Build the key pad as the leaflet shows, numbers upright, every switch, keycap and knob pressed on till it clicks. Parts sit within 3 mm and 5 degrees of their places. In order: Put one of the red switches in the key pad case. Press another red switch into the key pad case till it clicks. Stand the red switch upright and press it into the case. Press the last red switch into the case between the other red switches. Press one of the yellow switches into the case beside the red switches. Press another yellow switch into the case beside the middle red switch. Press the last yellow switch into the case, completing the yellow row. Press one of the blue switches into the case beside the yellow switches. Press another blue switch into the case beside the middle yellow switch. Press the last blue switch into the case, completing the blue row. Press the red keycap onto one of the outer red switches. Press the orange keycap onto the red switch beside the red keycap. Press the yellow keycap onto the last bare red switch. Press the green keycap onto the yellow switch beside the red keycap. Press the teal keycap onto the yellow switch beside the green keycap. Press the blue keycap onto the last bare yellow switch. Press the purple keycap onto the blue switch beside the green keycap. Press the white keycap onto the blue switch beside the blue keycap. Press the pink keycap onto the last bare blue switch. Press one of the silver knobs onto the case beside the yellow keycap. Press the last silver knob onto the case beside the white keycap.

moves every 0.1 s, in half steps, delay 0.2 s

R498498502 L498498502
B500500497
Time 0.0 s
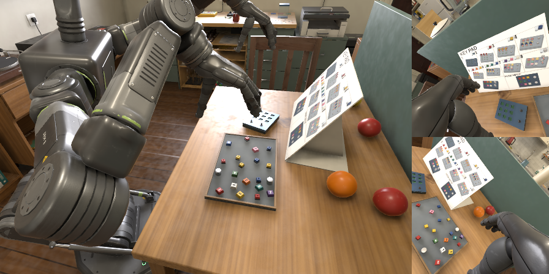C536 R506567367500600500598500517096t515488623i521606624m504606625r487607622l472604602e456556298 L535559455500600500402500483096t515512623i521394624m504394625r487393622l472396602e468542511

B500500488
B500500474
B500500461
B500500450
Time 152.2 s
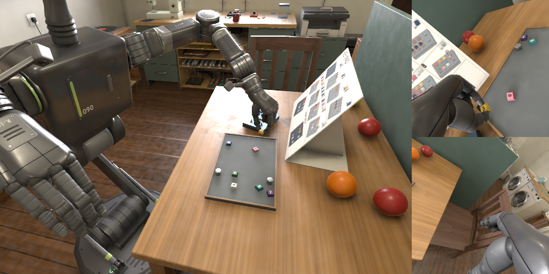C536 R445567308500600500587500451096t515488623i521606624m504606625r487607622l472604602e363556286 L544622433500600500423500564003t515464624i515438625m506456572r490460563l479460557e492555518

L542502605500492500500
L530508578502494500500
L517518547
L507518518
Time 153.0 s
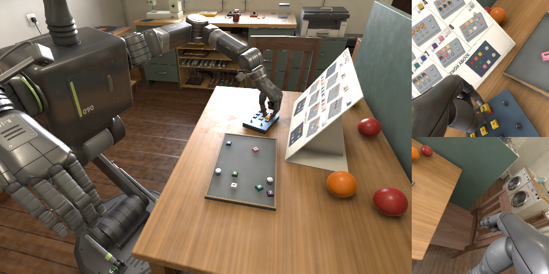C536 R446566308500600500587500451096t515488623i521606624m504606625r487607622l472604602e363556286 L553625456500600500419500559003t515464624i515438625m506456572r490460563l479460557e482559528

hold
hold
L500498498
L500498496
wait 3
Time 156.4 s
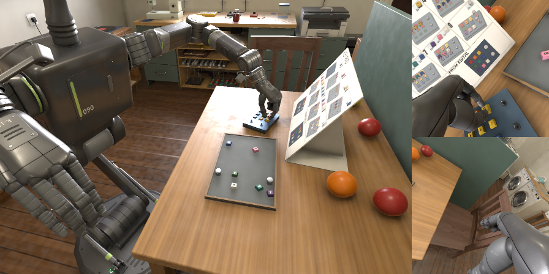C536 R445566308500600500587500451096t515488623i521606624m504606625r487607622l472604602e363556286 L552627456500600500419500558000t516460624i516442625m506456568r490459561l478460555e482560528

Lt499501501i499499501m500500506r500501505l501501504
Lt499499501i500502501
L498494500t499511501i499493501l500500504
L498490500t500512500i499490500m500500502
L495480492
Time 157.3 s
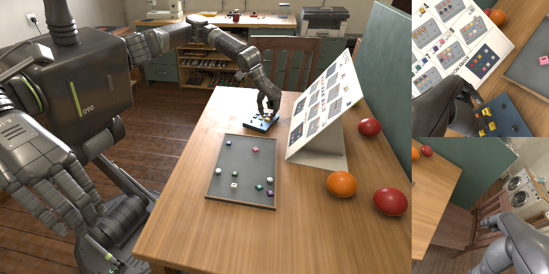C536 R446566308500600500587500451096t515488623i521606624m504606625r487607622l472604602e363556286 L550622452500600500417500556013t515472624i515433626m506456574r490460566l478461560e483559527

L436492382500486500500e560470438
L433496378500484500500e569472421
L431498379500484500500e571472405
L431498377500484500500e572478389
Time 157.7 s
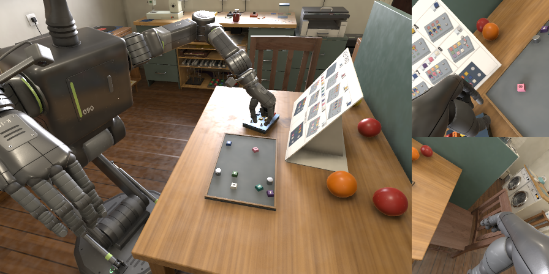C536 R445566308500600500587500451096t515488623i521606624m504606625r487607622l472604602e363556286 L539620431500600500413500549013t515473624i515433626m506456574r490460566l478461560e493554516

L433498376498484500500e567478375
L431504377498484500500e560484361
L433506378500484500500e552490352
L438510388500484500500e538498357
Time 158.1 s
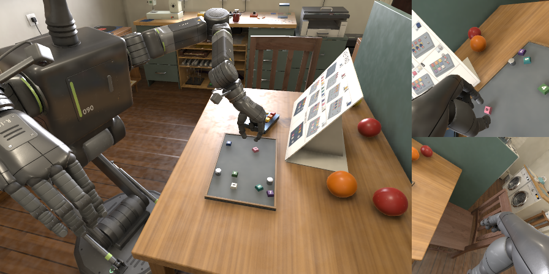C536 R446567308500600500587500451096t515488623i521606624m504606625r487607622l472604602e363556286 L526621407500600500408500539013t515473624i515433626m506456574r490460566l478461560e507550493

L443520402500486500500e527510370
L459524429498490498500e513514401
L475532462498494500500
L491528487
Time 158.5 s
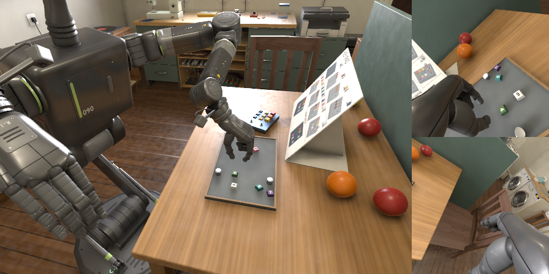C536 R445567307500600500587500451096t515488623i521606624m504606625r487607622l472604602e364556285 L515624387500600500405500531013t515473624i515433626m506456574r490460566l478461560e512551468

hold
L500504502500500500500
hold
hold
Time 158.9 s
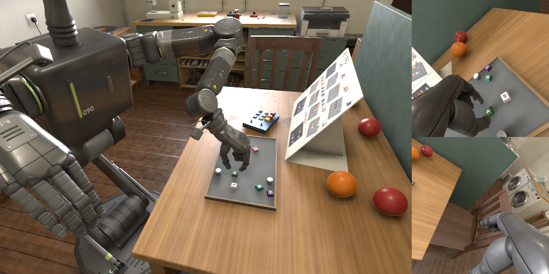C536 R445567308500600500587500451096t515488623i521606624m504606625r487607622l472604602e364556286 L514628385500600500404500529013t515473624i515433626m506456574r490460566l478461560e513553465

hold
hold
L500498504
L500498506
hold
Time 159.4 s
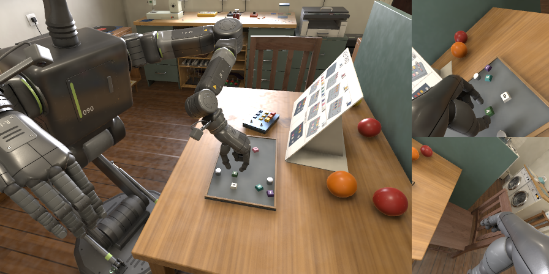C536 R445567307500600500587500451096t515488623i521606624m504606625r487607622l472604602e363556286 L514628385500600500404500529013t515473624i515433626m506456574r490460566l478461560e513553465

hold
hold
L500506502
L500514502
L498522502
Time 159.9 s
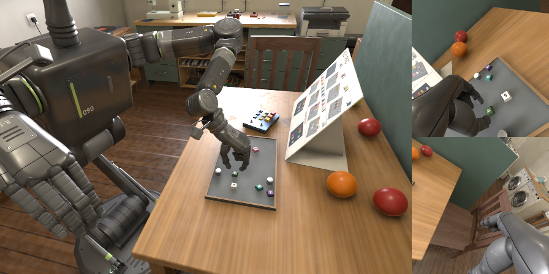C536 R445567307500600500587500451096t515488623i521606624m504606625r487607622l472604602e363556286 L514628386500600500404500529013t515473624i515433626m506456574r490460566l478461560e513553465

L498522502t500497500i500503500
L500514502t500495500i500505500
Lt500495500i500506500
Lt500496500i501506500
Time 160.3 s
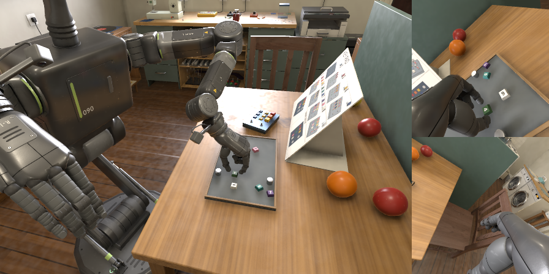C536 R445567307500600500587500451096t515488623i521606624m504606625r487607622l472604602e363556286 L514632386500600500404500529011t515471624i515435626m506456574r490460566l478461560e513556465

L498498502t500496500i501506500
Lt500496500i501506500
Lt500498499i500503499m500500499
Li500503498m500500498r500499499l501500498
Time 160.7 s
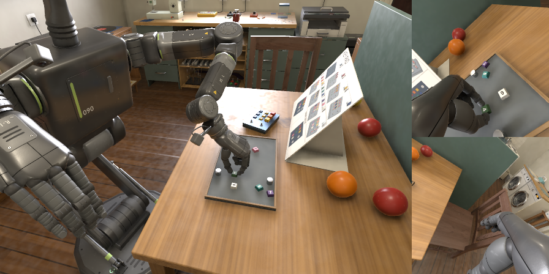C536 R445567307500600500587500451096t515488623i521606624m504606625r487607622l472604602e363556286 L514633386500600500404500529004t515467625i516440626m506456574r490460566l478461560e513556465

Lm500500497r500499498
L500496502
L500490502i500502500r500500498l500500499
L500476504500498500500
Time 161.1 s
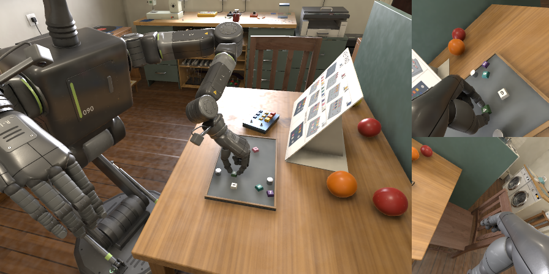C536 R445567307500600500587500451096t515488623i521606624m504606625r487607622l472604602e363556286 L514633386500600500404500529004t515468624i516441625m507456572r490459564l479461558e513556465

L503462512500492500500e496476506
L519456541500480498500e496472530
L535458574500468500500e494476559
L550472609500456500500e490488581
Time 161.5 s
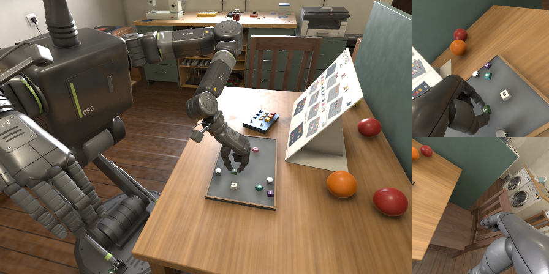C536 R445567307500600500587500451096t515488623i521606624m504606625r487607622l472604602e363556286 L515628387500600500404500526004t515467624i516441626m507456571r490460563l479461557e512552467

L559478626500448500500e485492595
L562488636500444500500e479498600
L562492634500444500500e475504596
L564494634500446500500e470506590
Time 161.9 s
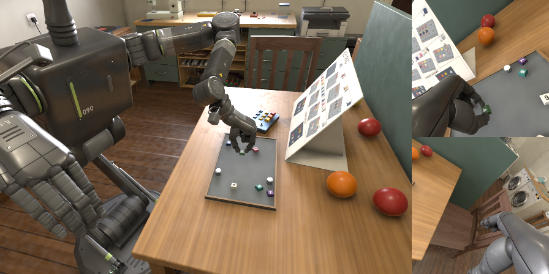C536 R446566307500600500587500451096t515488623i521606624m504606625r487607622l472604602e363556286 L525623407500600500400500497004t515467624i516441626m507456571r490460563l479461557e510551484

L564496634502446500500e468506584
L564498636502446500500t501497499m500500499l500500499e467512574
L563496632500444500500e467512567
L562498634500444500500e466512561
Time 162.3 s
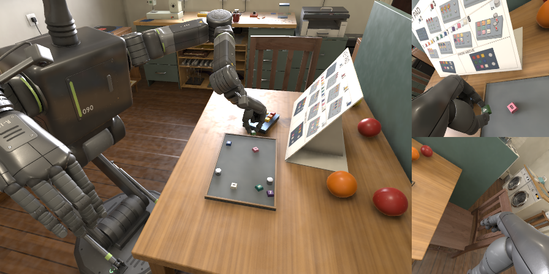C536 R445567307500600500587500451096t515488623i521606624m504606625r487607622l472604602e363556286 L537622433500600500408500462004t515467624i516441626m507456571r490460563l479461557e503552501

L561498632500446500500e468510552
L557500622502452500500e476508536
L550504607502456500500
L533510572502470498500
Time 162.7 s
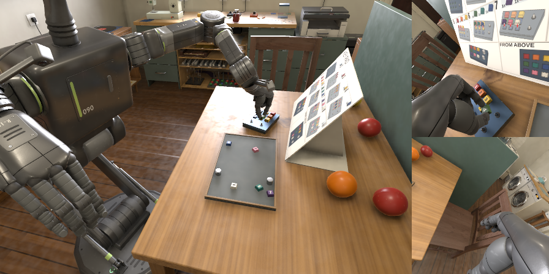C536 R446566308500600500587500451096t515488623i521606624m504606625r487607622l472604602e363556286 L549622458500600499427499431004t515467624i516441626m507456571r490460563l478461557e497554511

L517520539502484498500
L505516514500494498500
L500506504500498500500
hold
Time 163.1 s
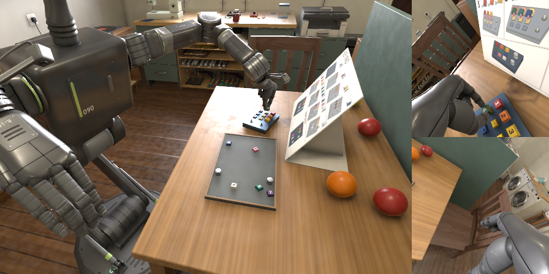C536 R446567308500600500587500451096t515488623i521606624m504606625r487607622l472604602e363556286 L555625471500600500441500420004t515467624i516441626m507456571r490460563l478461557e496556513

hold
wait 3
L498498498t500498500i501504499
hold
L498498498
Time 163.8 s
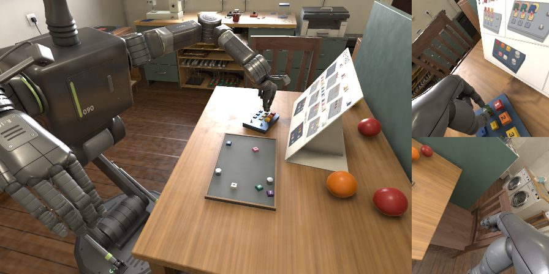C536 R446567308500600500587500451096t515488623i521606624m504606625r487607622l472604602e363556286 L555625471500600500441500419004t515467624i516441626m507456571r490460563l478461557e496556513

hold
hold
L498496504500496500500
L496498506500494500500
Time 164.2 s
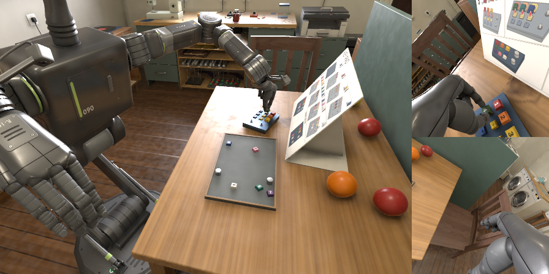C536 R446567308500600500587500451096t515488623i521606624m504606625r487607622l472604602e363556286 L555625470500600500441500419004t515468624i516442626m507456571r490460563l478461557e496556513

L496500504
L498506502
L498508500
L498510500
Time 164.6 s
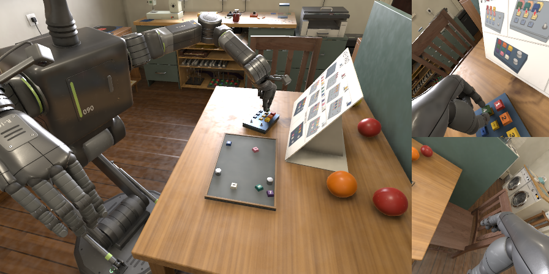C536 R446567308500600500587500451096t515488623i521606624m504606625r487607622l472604602e363556286 L555626471500600500443500418004t515468624i516442626m507456571r490460563l478461557e496556513

hold
hold
hold
L500500502t500495499
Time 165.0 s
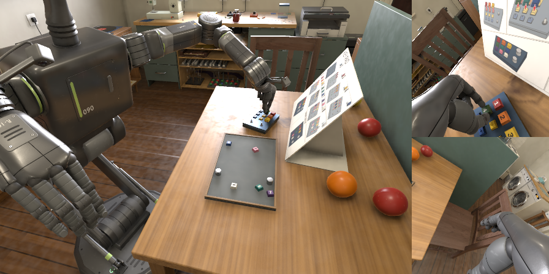C536 R446567308500600500587500451096t515488623i521606624m504606625r487607622l472604602e363556286 L555627471500600500443500418004t515468624i516442626m507456571r490460563l478461557e497556513

L500504502m500500499r500500499
L500508502t500494499i500504499l501499499
L498512500t501495499m500500498r500499498
L498516502
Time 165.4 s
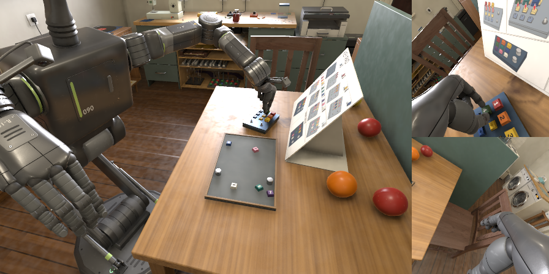C536 R445567308500600500587500451096t515488623i521606624m504606625r487607622l472604602e363556286 L555628471500600500443500418004t515467624i516442626m507456570r490460562l478461557e497557513

L498518502l500500499
hold
hold
hold
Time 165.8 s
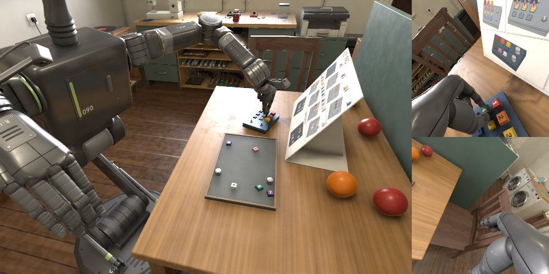C536 R445567307500600500587500451096t515488623i521606624m504606625r487607622l472604602e363556286 L555629471501600500443500418004t515468625i516442626m507456569r490459561l479460555e497557512

L498510502
L498502502
L498492502
L498488502
L498484502
hold
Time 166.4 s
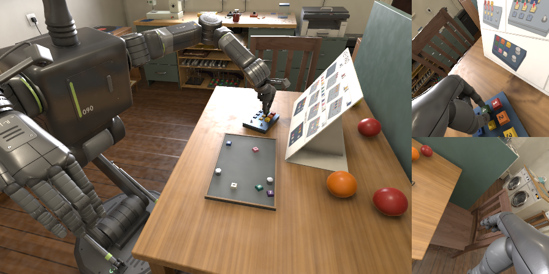C536 R445567308500600500587500451096t515488623i521606624m504606625r487607622l472604602e363556286 L555628471500600500443500418004t515468625i516442626m507456569r490459561l478460555e497557513

Lt501493499i501504499
Lt500496499i501503499
Li500502499
Lt499501501i500499501m500500506r500501505l500501505
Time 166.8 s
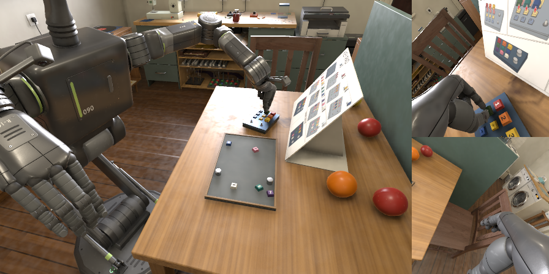C536 R445566308500600500587500451096t515488623i521606624m504606625r487607622l472604602e363556286 L555627471500600500443500418000t516462624i517446625m507456568r490459561l478460555e496557513

Lt499499501i500501501
Lt499498501
Lt499496500i500504500
L498494500t500507500i499492500
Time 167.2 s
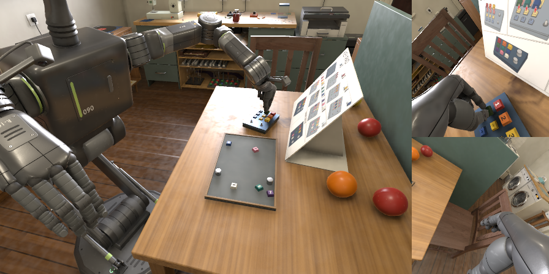C536 R446566308500600500587500451096t515488623i521606624m504606625r487607622l472604602e363556286 L555627471500600500443500418000t515461624i517447626m507456574r490460566l478461560e496557513

L498490500t500515500i498484499
L497480490500506500500t500513499i499486499
L492470474500516500500t500507500i499492500
L486468445500534498500e504486494
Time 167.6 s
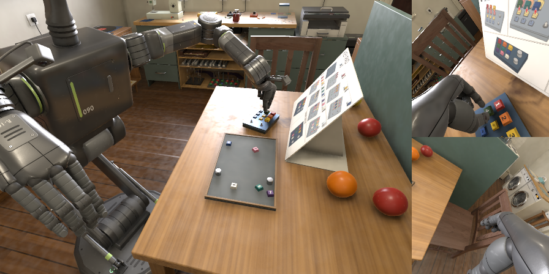C536 R446567308500600500587500451096t515488623i521606624m504606625r487607622l472604602e363556286 L555625471500600500442500418011t515472624i515435625m507456574r490460566l478461560e496556513

L478476413500552498500e509482485
L472486388500566500500e516484475
L469492376500572500500e522490466
L467496372500574500500e523490462
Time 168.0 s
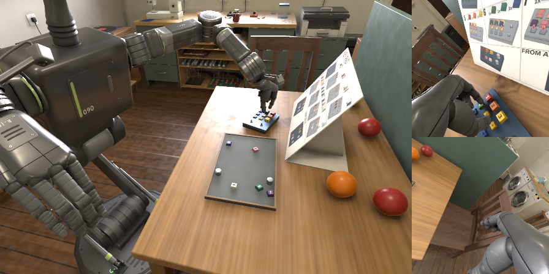C536 R446566308500600500587500451096t515488623i521606624m504606625r487607622l472604602e363556286 L551621456500600500421500439014t515473625i515433626m507456574r490460566l478461560e498553511

L467496372500574500500e525490456
L467494370498574500500e525488452
L467498372498574500500
L467498370498576500500
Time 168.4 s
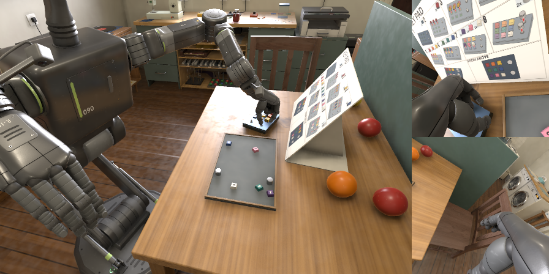C536 R446566308500600500587500451096t515488623i521606624m504606625r487607622l472604602e363556286 L546620432500600500401500483014t515473625i515433626m507456574r490460566l478461560e503551502

L469500370500576500500
L469500372498574500500e524492436
L469502372498574500500
L469502374498574500500
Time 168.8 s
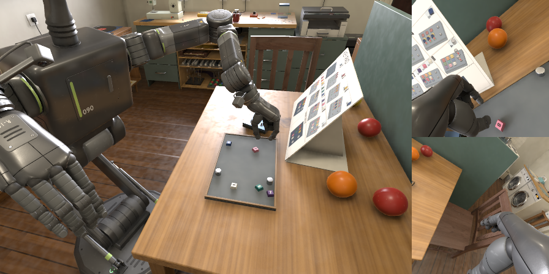C536 R446567307500600500587500451096t515488623i521606624m504606625r487607622l472604602e363556286 L540621407500600501405500533014t515473625i515433626m507456574r490460566l478461560e508551491

L469506372498574500500e520504418
L471510380498570500500e516502419
L474516394498562500500e512508421
L482522421498548500500e508514439
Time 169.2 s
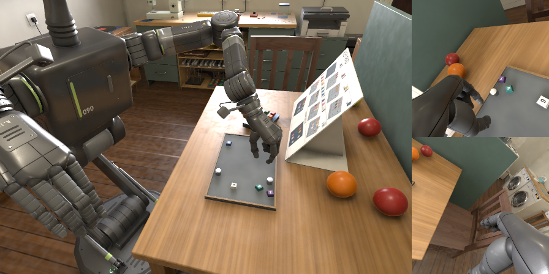C536 R445567307500600500587500451096t515488623i521606624m504606625r487607622l472604602e363556286 L534622382500600501432499573014t515473625i515433626m507456574r490460566l478461560e511550476

L489530455498532500500e505522460
L497526484498516500500e503518482
L500516498e502512494
Le500504500
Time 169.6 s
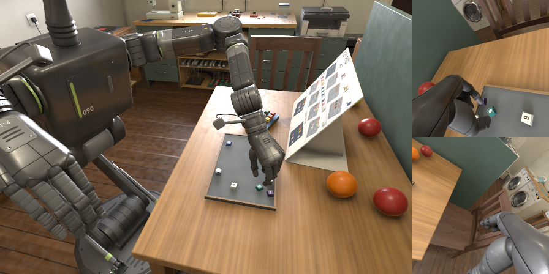C536 R445567307500600500587500451096t515488623i521606624m504606625r487607622l472604602e363556286 L531627371500600501452499588014t515473625i515433626m507456574r490460566l478461560e512553467

hold
hold
hold
hold
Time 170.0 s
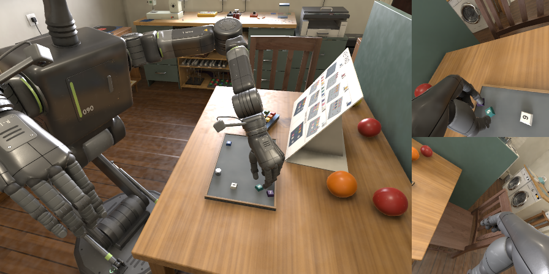C536 R445567307500600500587500451096t515488623i521606624m504606625r487607622l472604602e363556286 L531628371500600500452500588014t515473625i515433626m507456574r490460566l478461560e512553467

L500498504
L500498506
hold
hold
hold
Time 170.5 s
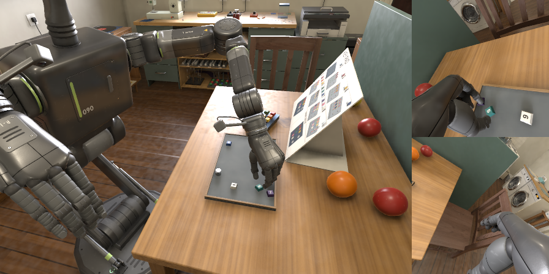C536 R445567307500600500587500451096t515488623i521606624m504606625r487607622l472604602e363556286 L531628372500600500452500588014t515473625i515433626m507456574r490460566l478461560e512553467

L498506502
L498514500
L498522500
L500522500t500496500i500503500
L500514502t500494500i501505500
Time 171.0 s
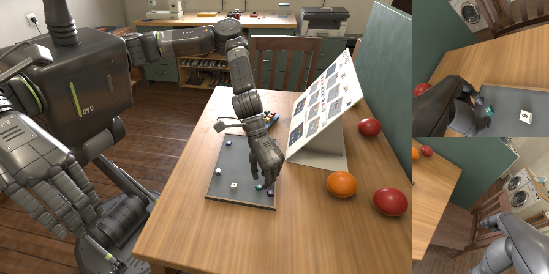C536 R445567307500600500587500451096t515488623i521606624m504606625r487607622l472604602e363556286 L531630371500600500452500588014t515473625i515433626m507456574r490460566l478461560e513555467

Li501506500
L500498502t500495500i501506500
Lt500495500i500505500
Li500506500
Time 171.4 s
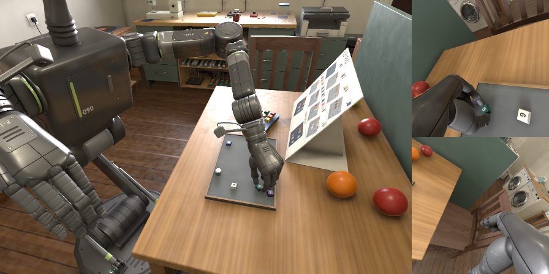C536 R445567307500600500587500451096t515488623i521606624m504606625r487607622l472604602e363556286 L531633371500600500452500588006t515468625i516438626m507456574r490460566l478461560e513556467

Lt500498499i500503499m500500499l501500499
Lm500500498r500500498l501500498
Lm500500497
L498496502t500497499r500500498l500500498
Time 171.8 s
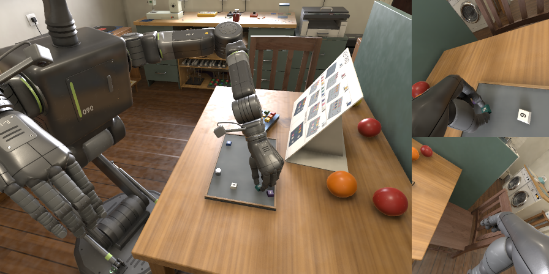C536 R445567307500600500587500451096t515488623i521606624m504606625r487607622l472604602e363556286 L531633371500600500452500588004t515467625i516441626m507456574r490460565l479461559e513556467

L498490502
L500476504498498500500
L501464512498490500500
L507458540500472500500e496474532
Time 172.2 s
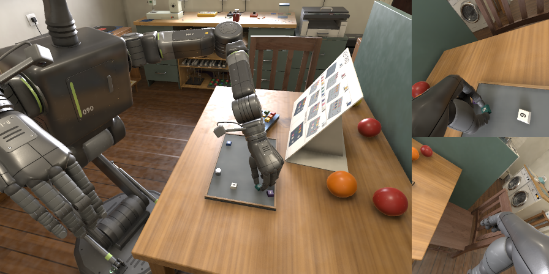C536 R445567307500600500587500451096t515488623i521606624m504606625r487607622l472604602e363556286 L531631371500600500451500587004t515467624i516440626m507456572r490460563l479461557e513556467

L513462571500452500500e494476551
L521470603500436500500e489482571
L525478621500428500500e486492579
L527486630500424500500e483500575
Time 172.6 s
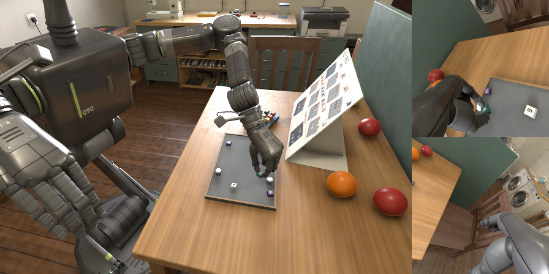C536 R445567307500600500587500451096t515488623i521606624m504606625r487607622l472604602e363556286 L534624383500600500430500571004t515467624i516440626m507456572r490460563l479461557e511551476

L527492632500422500500e481502572
L527494630502422500500e480504564
L527494630502422500500e478502560
L525496631502422502500e478504556
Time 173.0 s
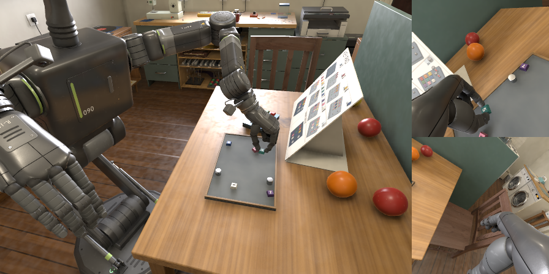C536 R446566307500600500587500451096t515488623i521606624m504606625r487607622l472604602e363556286 L539622407500600499404501528004t515467624i516440626m507456572r490460563l479461557e508551491

L525498631502422502500e478504552
L525500633502420502500e477508550
L527500630502422500500e477508546
L527500630502422500500e477510544
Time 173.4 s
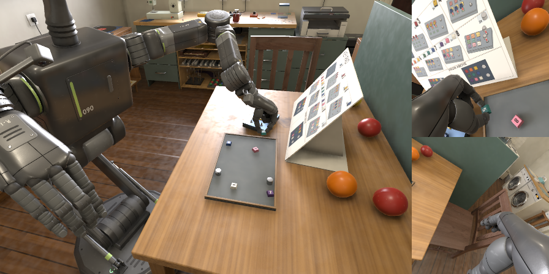C536 R445567308500600500587500451096t515488623i521606624m504606625r487607622l472604602e363556286 L544622432500600499403500477004t515467624i516440626m507456572r490460563l479461557e503553502

L525502629502424500500e479510538
L523502621502428502500e482508529
L519504605500436502500e485506521
L513512571500456500500
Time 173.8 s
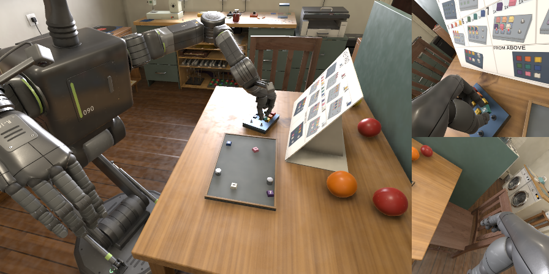C536 R446567308500600500587500451096t515488623i521606624m504606625r487607622l472604602e364556285 L549622456501600499425500434004t515467624i516440626m507456572r490460563l479461557e499554509

L507520540502476500500
L501516516502490500500
hold
hold
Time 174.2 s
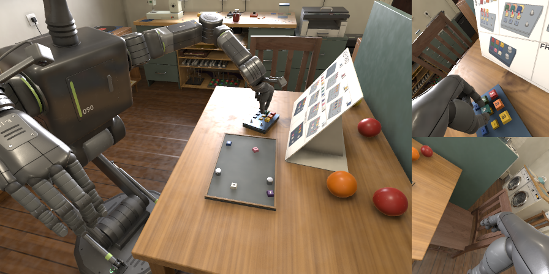C536 R446567308500600500587500451096t515488623i521606624m504606625r487607622l472604602e363556286 L551625466500600500441500419004t515467624i516440626m507456572r490460563l479461557e498556511

L498498500
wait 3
L498498498
hold
hold
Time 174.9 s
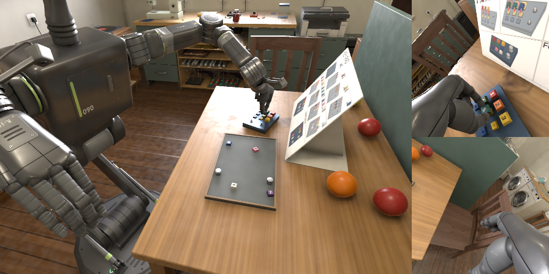C536 R446567308500600500587500451096t515488623i521606624m504606625r487607622l472604602e363556286 L551626466500600500441500419004t515467624i516440626m507456572r490460563l479461557e498556511

hold
L498502500500498500500
L498506500
L498508500500498500500
L498508500
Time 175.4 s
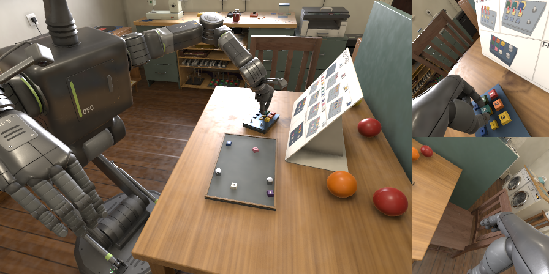C536 R446567308500600500587500451096t515488623i521606624m504606625r487607622l472604602e363556286 L551626465500600500442500419004t515467624i516440626m507456572r490460563l479461557e498556511

hold
hold
hold
Lt500498499m500500499r500500499
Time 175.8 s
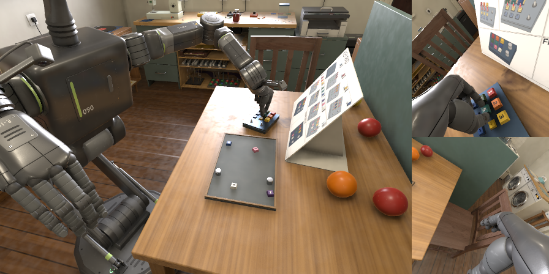C536 R446567308500600500587500451096t515488623i521606624m504606625r487607622l472604602e363556286 L551628465500600500442500418004t515467624i516441626m507456571r490460563l479461557e498556510

L500498502t500499500i500501500r500500499
Lt500501500i500499500m500500501r500500501
Lt500501500i500498500m500500501r500500501
Lt500502500i500497500
hold
Li499497500
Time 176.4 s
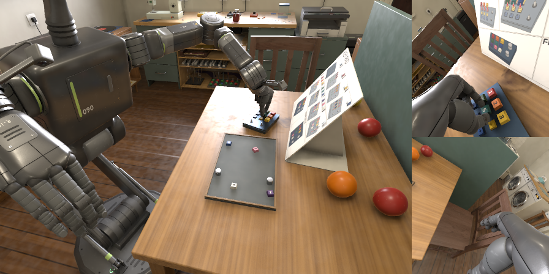C536 R445567308500600500587500451096t515488623i521606624m504606625r487607622l472604602e363556286 L551628465500600500442500418005t515468624i516441625m507456572r490460564l479461557e498556510

Li499496501
hold
Li499495501
L498498502
